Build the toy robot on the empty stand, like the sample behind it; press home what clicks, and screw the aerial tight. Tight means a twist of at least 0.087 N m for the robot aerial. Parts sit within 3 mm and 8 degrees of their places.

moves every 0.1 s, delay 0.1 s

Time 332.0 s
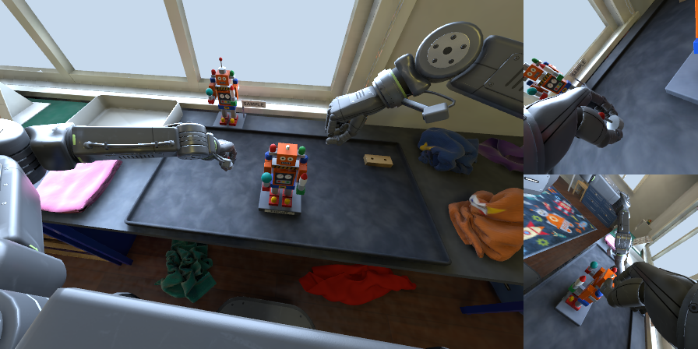C552 R535567329492600501401491512000t529555586i517535553m504534553r492531550l482532546e611533273 L472608354500600501463501407020t512476604i520444605m505444605r492466550l482466545e394547303

L534415482499494500500e519460513
L544419477499493500500r499499498l500499498e533449518
L552424474499491500500e546433518
L561433469499490501500e560420514
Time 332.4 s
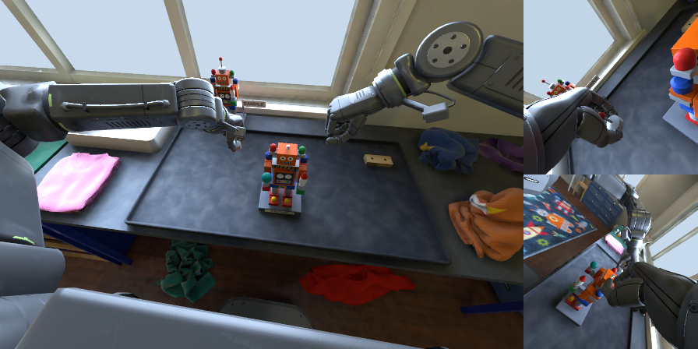C552 R535567329492600501401491512000t529555586i517535553m504534553r492531550l482532546e611533273 L484582348501600500469500405019t512476604i520444605m505444605r492465548l482465543e402533307

L565443466500489501500e572413505
L565459466500489501500e578417496
L560474468500489500500r500499499e577428488
L546490476500491500500e564448487
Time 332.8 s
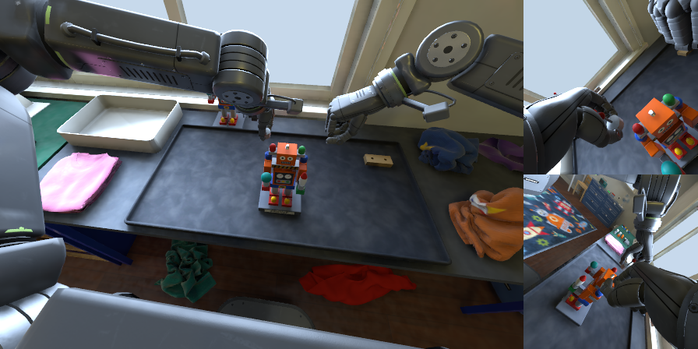C552 R535567329491600501401491512000t529555586i517535553m504534553r492531550l482532546e610533273 L503568338500600500480500402019t512476604i520444605m505444605r491465547l482465543e424507307

L531501483500493500500e547470491
L517506491e528487496
L508506495
hold
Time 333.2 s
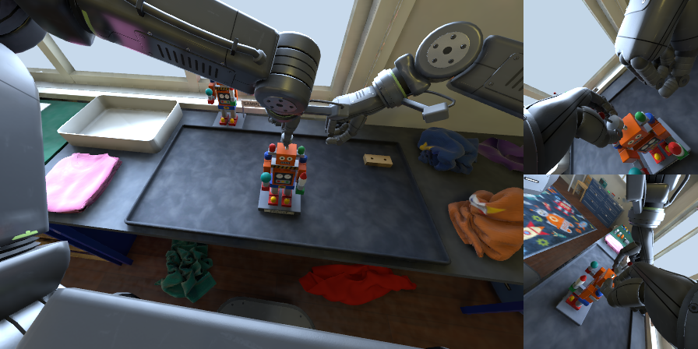C552 R535567329491600501401491512000t529555586i517535553m504534553r492531550l482532546e610533273 L511569334499600500486500401019t512476604i520444605m505444605r491464547l482465543e436500305

hold
hold
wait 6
L498500499500500499500
L497502499500500497500
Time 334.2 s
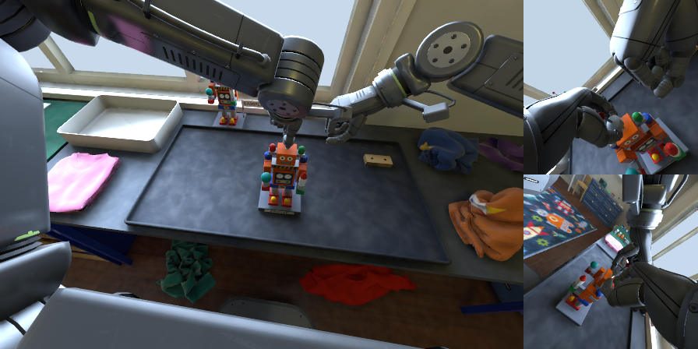C552 R535567329491600501401491512000t529555586i517535553m504534553r492531550l482532546e610533273 L512569334500600500486500401019t512476604i520444605m505444605r491464547l482465543e436500305

L497504498500500496500
L497506499
L498507499t500489497i500505499
L499507499
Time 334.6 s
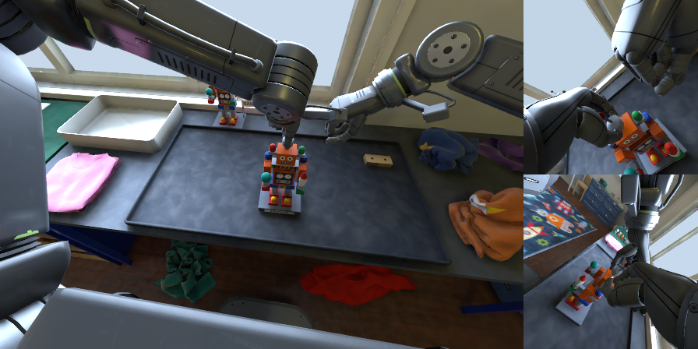C552 R535567329491600501401491512000t529555586i517535553m504534553r492531550l482532546e610533273 L511571333503600500486500401019t512476604i520444605m505444605r491464547l482465543e435501306

L499507499
L499507499
L499506499
hold
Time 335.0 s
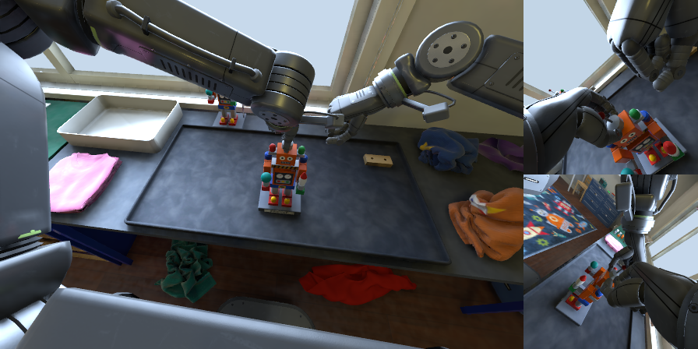C552 R535567329491600501401491512000t529555586i517535553m504534553r492531550l482532546e610533273 L511573333503600500486500401019t512476604i521444605m505444605r491464547l482465543e435502306

hold
hold
L499500500
hold
hold
L499500499
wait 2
L499500499500502502500
L499500499501505503500
